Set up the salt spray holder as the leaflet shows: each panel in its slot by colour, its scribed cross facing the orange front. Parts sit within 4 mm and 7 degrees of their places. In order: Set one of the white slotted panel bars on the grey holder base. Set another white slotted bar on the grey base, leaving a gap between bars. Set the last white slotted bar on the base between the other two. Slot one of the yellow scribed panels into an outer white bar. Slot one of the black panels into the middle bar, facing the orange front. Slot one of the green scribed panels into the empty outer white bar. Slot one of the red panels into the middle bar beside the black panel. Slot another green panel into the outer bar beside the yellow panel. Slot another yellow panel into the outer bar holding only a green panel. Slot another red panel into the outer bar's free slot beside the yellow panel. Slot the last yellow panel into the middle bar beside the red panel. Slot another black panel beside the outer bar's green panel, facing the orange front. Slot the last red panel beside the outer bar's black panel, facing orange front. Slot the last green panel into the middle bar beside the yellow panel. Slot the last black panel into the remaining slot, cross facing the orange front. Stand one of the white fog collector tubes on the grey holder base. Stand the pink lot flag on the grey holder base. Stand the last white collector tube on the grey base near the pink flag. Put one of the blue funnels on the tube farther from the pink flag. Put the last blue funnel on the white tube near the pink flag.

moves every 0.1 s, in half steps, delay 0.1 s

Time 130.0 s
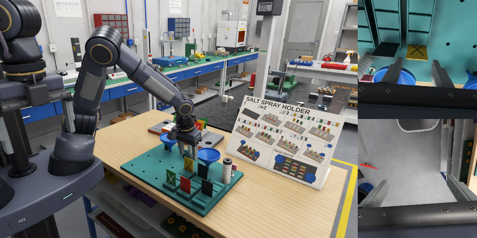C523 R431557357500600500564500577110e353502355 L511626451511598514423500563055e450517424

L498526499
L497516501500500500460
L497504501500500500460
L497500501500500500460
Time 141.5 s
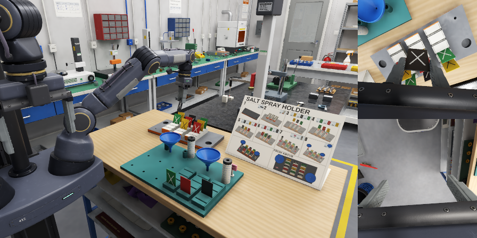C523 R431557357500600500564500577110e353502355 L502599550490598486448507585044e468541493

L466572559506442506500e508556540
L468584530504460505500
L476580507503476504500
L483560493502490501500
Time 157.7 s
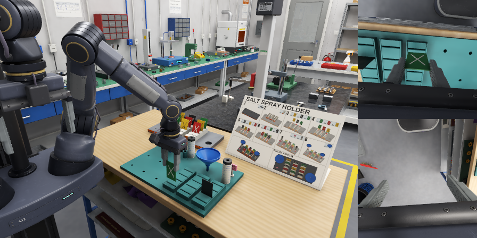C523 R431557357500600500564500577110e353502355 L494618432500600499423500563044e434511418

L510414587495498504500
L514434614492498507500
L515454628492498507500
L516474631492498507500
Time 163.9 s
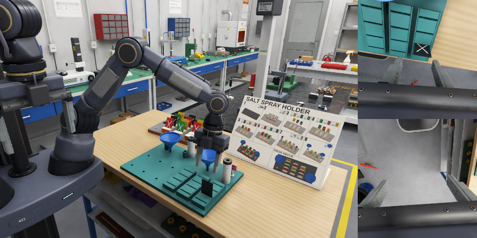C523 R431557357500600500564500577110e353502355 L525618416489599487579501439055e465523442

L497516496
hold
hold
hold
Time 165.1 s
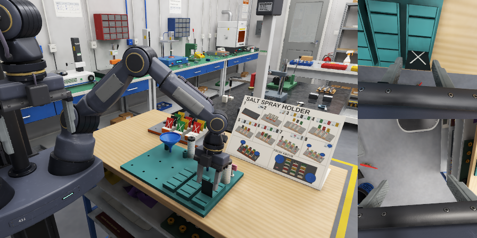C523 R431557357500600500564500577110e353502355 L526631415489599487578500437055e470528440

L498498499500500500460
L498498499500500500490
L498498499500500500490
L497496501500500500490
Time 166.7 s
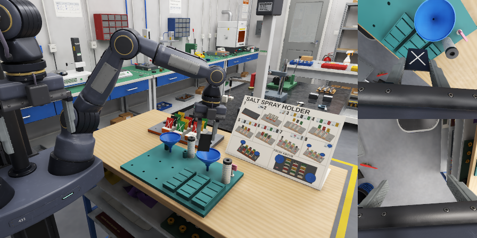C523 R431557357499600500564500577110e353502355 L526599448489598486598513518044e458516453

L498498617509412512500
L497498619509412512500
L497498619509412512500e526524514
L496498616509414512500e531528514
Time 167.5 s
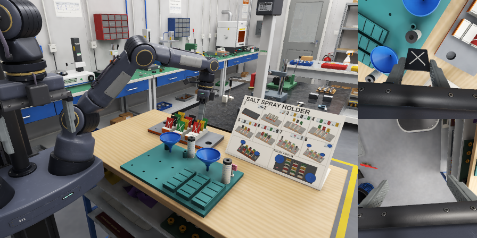C523 R431557357500600500564500577110e353502355 L526599497490599486508515599044e469527463

L495508615509412512500e538560557
L492518607508414511500e532562563
L489536596509418509500e528564558
L484556585509424509500e520560552
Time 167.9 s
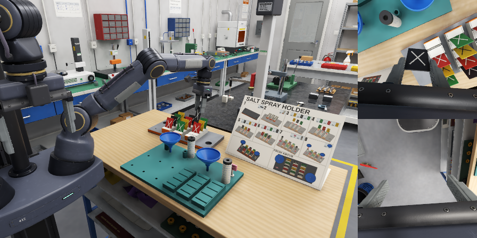C523 R431556357500600500564500577110e353502355 L525602521490598486446507584044e476540475

L482574554508444507500
L480578524504464505500
L483568502502480501500
L486550492
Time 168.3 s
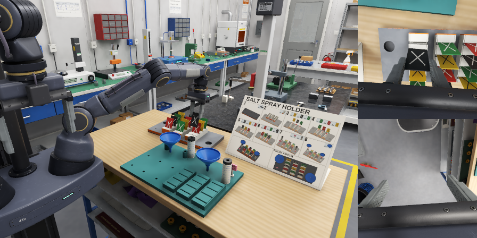C523 R431557357500600500564500577110e353502355 L522618531490598486419500559044e479547479

L492522493500498500500
L495506497
hold
hold
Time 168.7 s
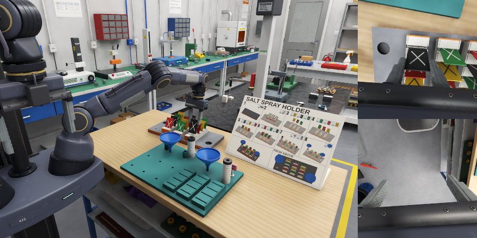C523 R431557357500600500564500577110e353502355 L521623530490598486418500557044e479547478

L496502495
L495508493503500499500
L494516490
L491518491
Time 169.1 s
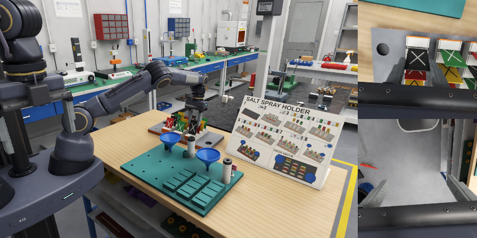C523 R431557357500600500564500577110e353502355 L520625529490599487418500557044e480547476

L492522493
L492520493
L496512495
L496502498
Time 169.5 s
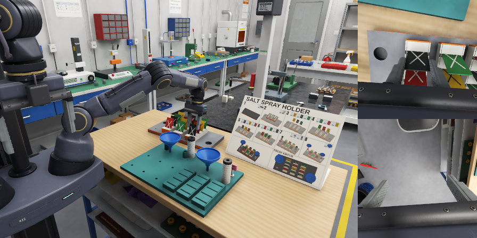C523 R431557357499600500564500577110e353502355 L519629528490599487418500557044e480547475

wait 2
L498500499500502500511
hold
L496500498500500500500
hold
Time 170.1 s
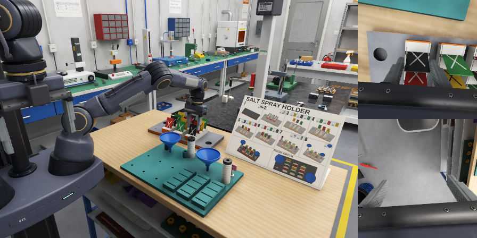C523 R431557357500600500564500577110e353502355 L519629527490599487418500558055e480547475

L497496501
hold
L500484504
L504464509
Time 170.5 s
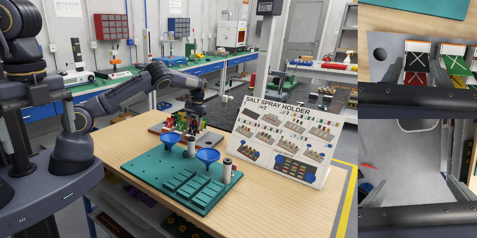C523 R431557357500600500564500577110e353502355 L519629528490599487418500558055e480547475

L506438501501500498500
L504420480504502497500e487462473
L499428443507504495500
L489454403508504493500
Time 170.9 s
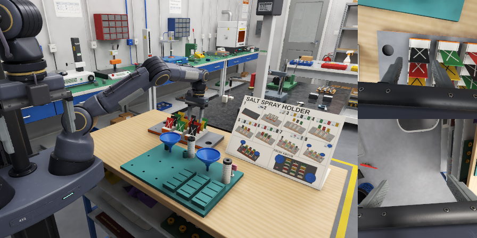C523 R431556357500600500564500577110e353502355 L521616526491599489419500558055e478543474

L479480382509504491500
L475494382511506492500
L477502387510506494500
L481506397507504495500e455458432
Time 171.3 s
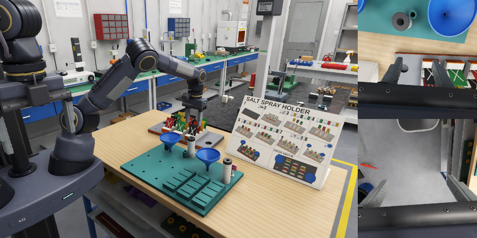C523 R431557357499600500564500577110e353502355 L517613499498600497421500562055e466522452

L483510418505504496500e468474446
L487516443504504497500e480488465
L492514468
hold
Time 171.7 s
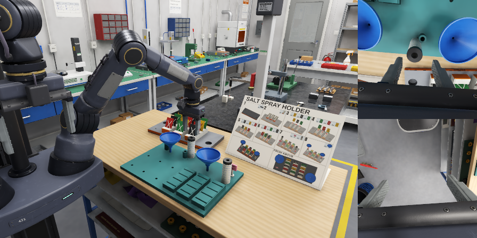C523 R431557357499600500564500577110e353502355 L515616486500600500423500563055e461519444

L496500498500500500500
hold
hold
L498518499
L499538497
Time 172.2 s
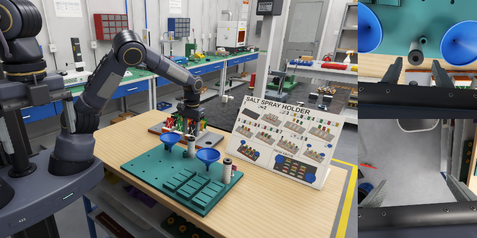C523 R431556357500600500564500577110e353502355 L515617486500600500423500563055e461519443

L499546497
L499540497
L497530501
L497518501501500498460
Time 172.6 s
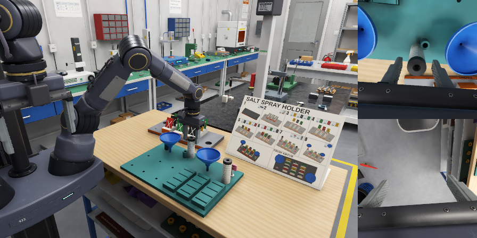C523 R431557357500600500564500577110e353502355 L515626485500600500423500563055e465523443

L497506501501500498460
L498500499500500500460
hold
L498498499500500500460
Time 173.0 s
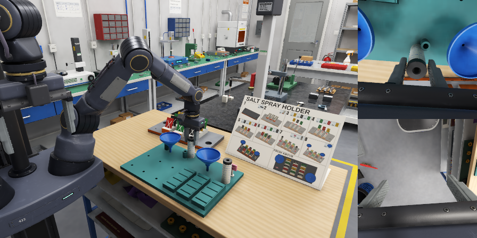C523 R431557357500600500564500577110e353502355 L515627486500600500423500563034e466524444

hold
L497496501
L500480504
L509462514
L530460541500496500500
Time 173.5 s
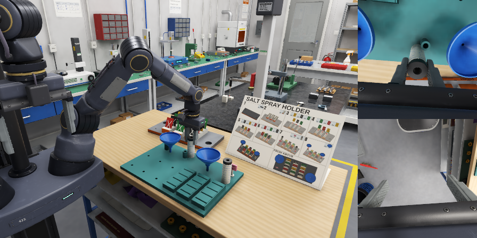C523 R431557357499600500564500577110e353502355 L516625486500600500423500563033e465523444

L552470571500494500500
L566484588500494500500e557558546
L569494592501494498500e559570555
L564502584499494497500e552572560
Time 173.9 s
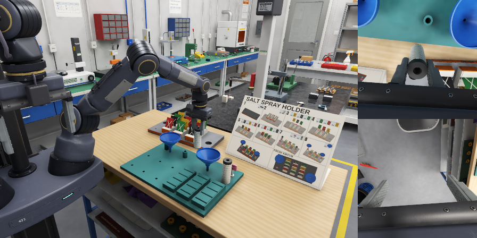C523 R431557357500600500564500577110e353502355 L525620498499600500421499561033e472529450

L554506572499494497500
L537512549
L522518530
L509512514
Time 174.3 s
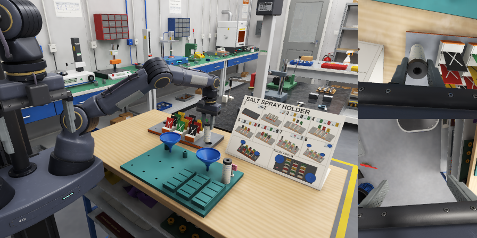C523 R431557357500600500564500577110e353502355 L537622514500600500418500558033e481543462

L502502505
hold
hold
L497502496502498501500
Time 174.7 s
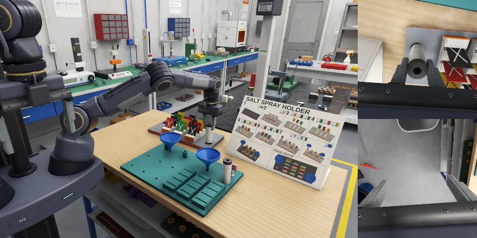C523 R431557357500600500564500577110e353502355 L539624516500600500418500558033e482546464

L499506497
L499510497
L498512499
L496518498
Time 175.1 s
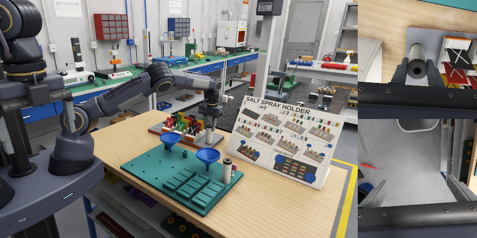C523 R431557357499600500564500577110e353502355 L539625515500600501418499557033e483547464

L496522500
L497516501
hold
hold
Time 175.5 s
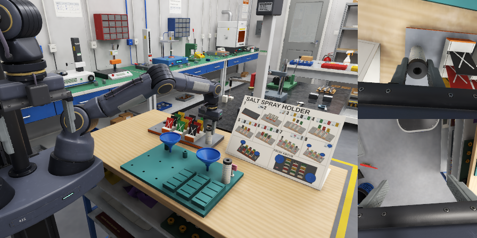C523 R431557357499600500564500577110e353502355 L539629515500600501418499557033e483548464

hold
L496496498500500500523
hold
hold
L497498501
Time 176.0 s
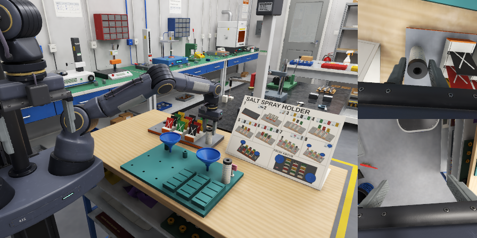C523 R431557357500600500564500577110e353502355 L539629515500600501418499557048e483548464

hold
hold
L497484501
L496460498
L501438485
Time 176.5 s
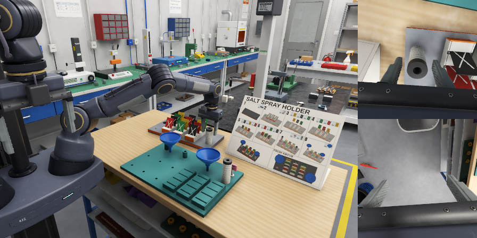C523 R431557357499600500564500577110e353502355 L539629515500600501418499557056e483548464

L507428458500502500500
L515436426500504500496
L523458399500504500500e491478441
L529478384500504500500
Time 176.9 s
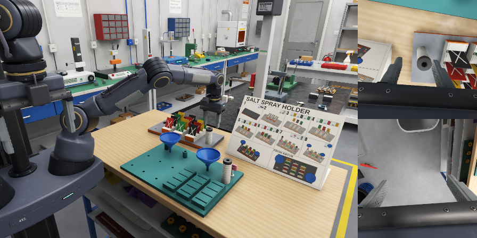C523 R431557357499600500564500577110e353502355 L541615507500600501419499558056e480541459

L529490375
L528494376498504499500
L526500380498504499500
L527508383498504499500
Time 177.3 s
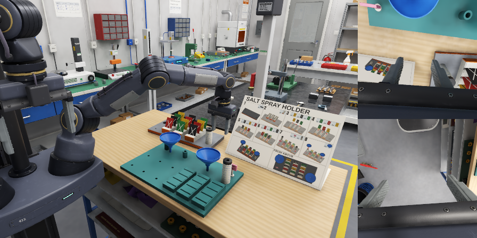C523 R431557357499600500564500577110e353502355 L547613482500600501420499560052e479539446

L526518384500504500500
L523530399500504500500e510532451
L518544416
L513552439498502499500
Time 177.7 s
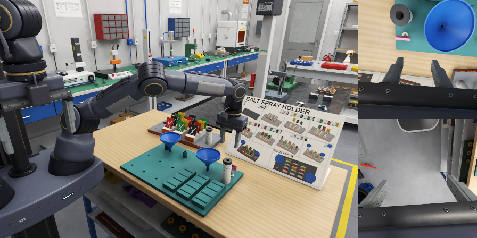C523 R431557357500600500564500577110e353502355 L554618456500600501422499563052e480545433

L506550467
L502534488
L499514497
hold
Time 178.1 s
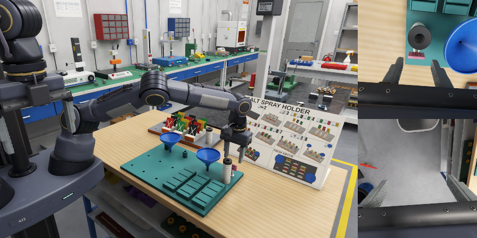C523 R431557357500600500564500577110e353502355 L556627450500600500422500563052e482549431

hold
hold
hold
L497514501
L497530501
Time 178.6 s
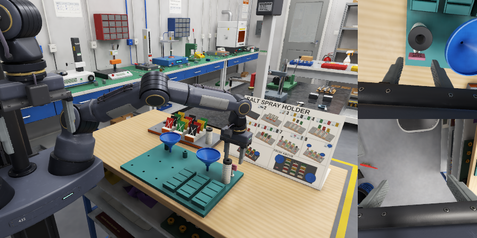C523 R431557357500600500564500577110e353502355 L556627450500600500422500563052e482549431

L496536500
L498530499
L496522498
L498514499501500498460
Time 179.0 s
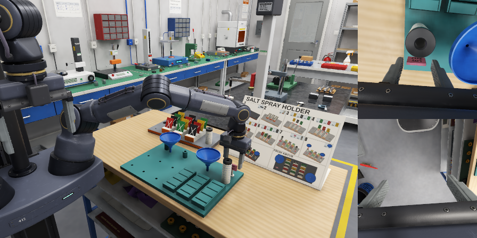C523 R431557357500600500564500577110e353502355 L556635450500600500422500563052e483552431

L498504499500500500460
L498498499500500500460
hold
hold
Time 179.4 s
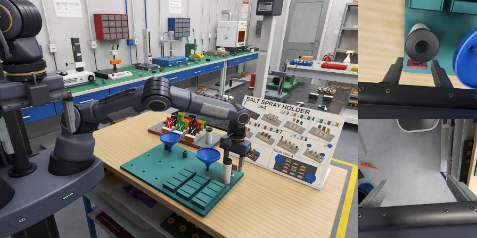C523 R431557357500600500564500577110e353502355 L556636450500600500422500563050e483553431

L496498500500500500460
L496498500500500500490
L497498501500500500490
L497494501500500500490
L497478501
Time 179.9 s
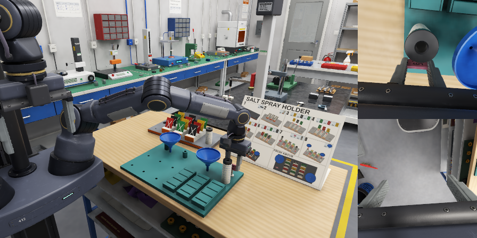C523 R431557357500600500564500577110e353502355 L556636450500600500422500563035e483553431

L496454500
L490424506
L483404514e478454504
L470394534e470442509
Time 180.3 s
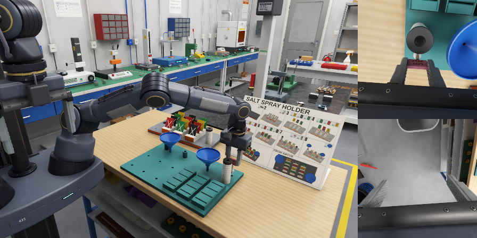C523 R431557357499600500564500577110e353502355 L555628450500600500422500563035e481548432

L455398551e464434517
L439416572500498500500e458430523
L428436584
L420456593500498500500
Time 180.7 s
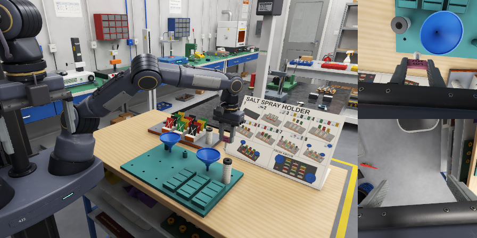C523 R431557357499600500564500577110e353502355 L545606463501600500422500563035e471530436

L417470599
L416484598502498501500
L414492601e467466537
L414496601502498501500e472472539
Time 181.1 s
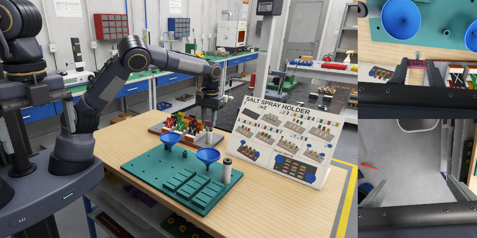C523 R431557357499600500564500577110e353502355 L528601483501600500421501562035e462520445

L414496601e475476543
L414496601500496500500
L416498600
L414498601
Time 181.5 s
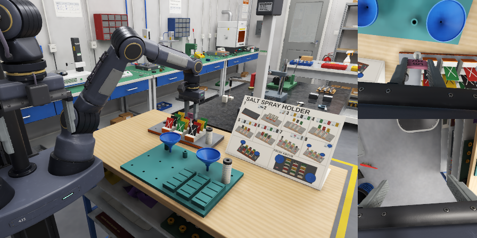C523 R431557357499600500564500577110e353502355 L513601502501600500420500561035e458516452

L415498599
L414498601502498501500
L415502599e504508543
L420508593500498500500
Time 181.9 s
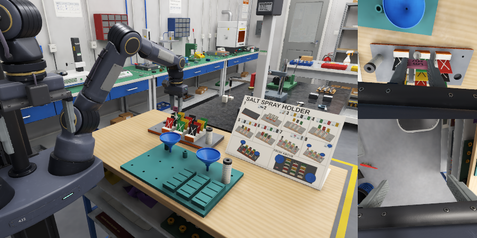C523 R431557357499600500564500577110e353502355 L495601523500600500420500560035e453514463

L420514593500498500500
L425524589500498500500
L430536583
L439552572502498501500
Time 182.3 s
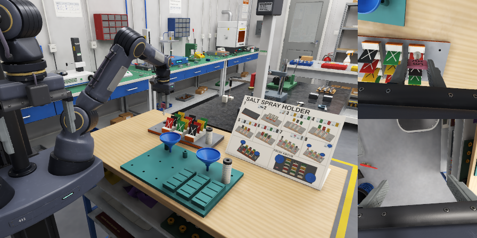C523 R431557357500600500564500577110e353502355 L477605545500600499419500559035e458520476

L446566562
L461576547
L472578530501498498500e527550539
L484568517
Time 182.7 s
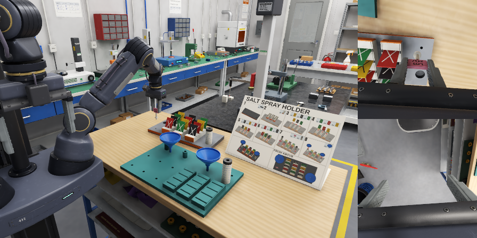C523 R431557357500600500564500577110e353502355 L468618556500600500418500558035e462528485

L492554507
L497526501
hold
hold
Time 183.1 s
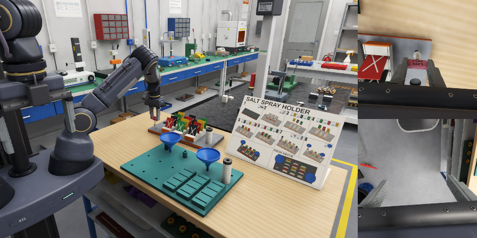C523 R431556357500600500564500577110e353502355 L466629559500600500418500557035e465534489

L498498499
hold
L498502499
L499504497
L499508497
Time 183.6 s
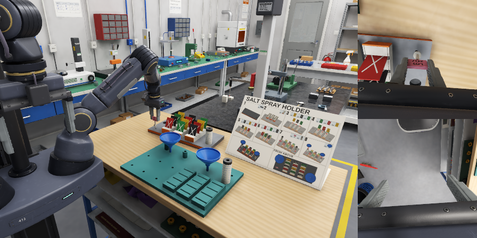C523 R431557357500600500564500577110e353502355 L467630558500600500418500557035e465534489

L501508498
L498512499
L497516501
L496516500
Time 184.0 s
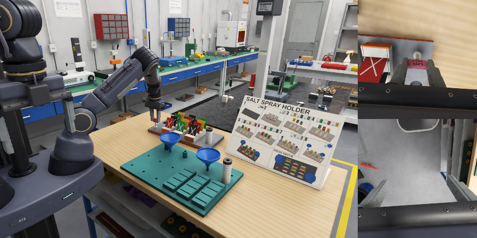C523 R431557357500600500564500577110e353502355 L467632558500600500418500557035e466535490

hold
hold
hold
L498498499499502502517
hold
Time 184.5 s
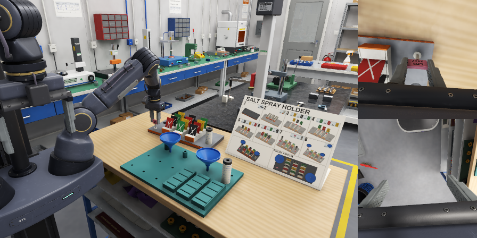C523 R431557357500600500564500577110e353502355 L467634558500600500418500557035e466537490

L498498499500500500500
hold
hold
hold
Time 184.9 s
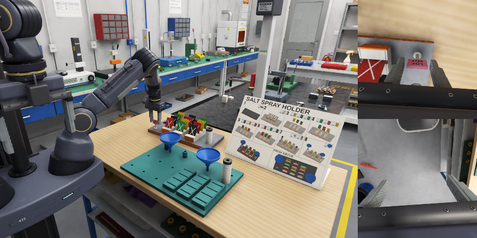C523 R431557357500600500564500577110e353502355 L467634558500600500418500558052e467537490

L498484499
L498460499
L506434485500496500500
L523416462500492500500
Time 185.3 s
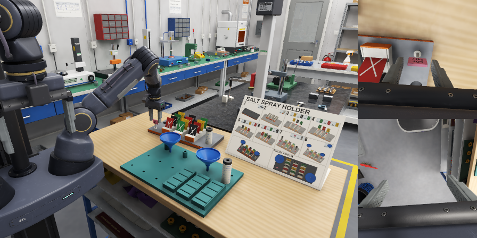C523 R431557357499600500564500577110e353502355 L467631558500600500418500558052e466535489

L542420434500486500504e484446432
L556438412500480500500e488450421
L567462397500476500500
L571478393500474500500
